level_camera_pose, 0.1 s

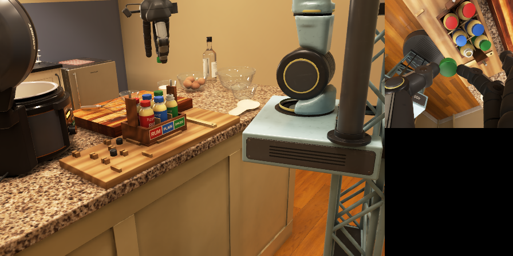R -105 153 1110, 4 100 3, -24 -2 97, 28, tips 0 -28 175, 30 95 176, 0 23 177, -30 98 175. Camera 470, -2 34 94, 100 5 0
R474538527504600503476498597028t500500500i500500500m500500500r500500500

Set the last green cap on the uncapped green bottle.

R474537533505600501503499600013t500513496m500481493
